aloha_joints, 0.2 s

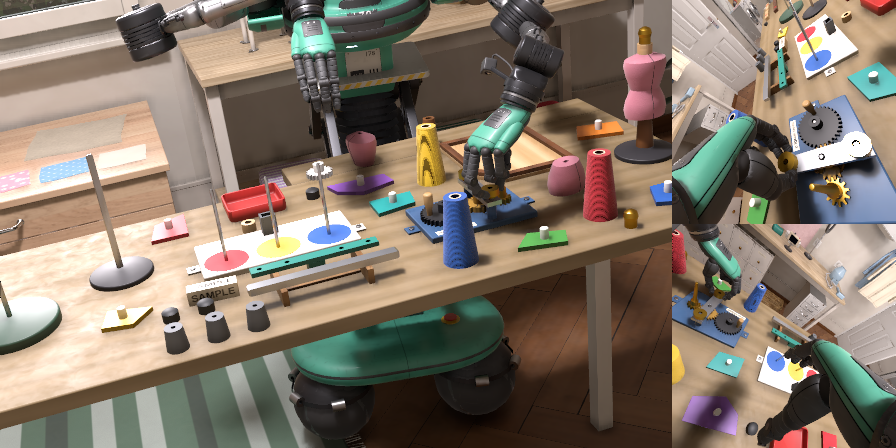R joints 89 51 -70 129 57 -92 72, 452 -95 205, 1 -1 -100, 100 0 1, 96, tips 15 -12 123, 21 106 124, 4 106 125, -13 107 122, -28 104 102. L joints 74 17 -45 45 74 -73 -51, 665 131 67, 0 0 -100, -44 90 0, 21, tips 15 -29 124, 23 -65 125, 6 -66 125, -10 -41 64, -21 -39 58. Torso joints 224. Camera 2001 -187 671, -91 4 -42, 11 98 -14
[1.288, 0.291, -0.781, 0.789, 1.292, -1.270, -0.882, 0.22, 0.015, -0.029, 0.124, 0.023, -0.065, 0.125, 0.006, -0.066, 0.125, -0.010, -0.041, 0.064, -0.021, -0.039, 0.058, 1.547, 0.898, -1.226, 2.253, 0.991, -1.613, 1.261, 1.00, 0.015, -0.012, 0.123, 0.021, 0.106, 0.124, 0.004, 0.106, 0.125, -0.013, 0.107, 0.122, -0.028, 0.104, 0.102, 0.224]

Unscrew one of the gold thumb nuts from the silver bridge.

[1.183, 0.397, -0.817, 1.102, 1.056, -1.149, -0.298, 0.06, 0.018, -0.057, 0.113, 0.022, -0.052, 0.121, 0.005, -0.052, 0.119, -0.010, -0.041, 0.061, -0.021, -0.039, 0.056, 1.547, 0.898, -1.226, 2.252, 0.991, -1.613, 1.260, 1.00, 0.015, -0.012, 0.123, 0.021, 0.106, 0.124, 0.004, 0.106, 0.125, -0.013, 0.107, 0.122, -0.028, 0.104, 0.102, 0.224]
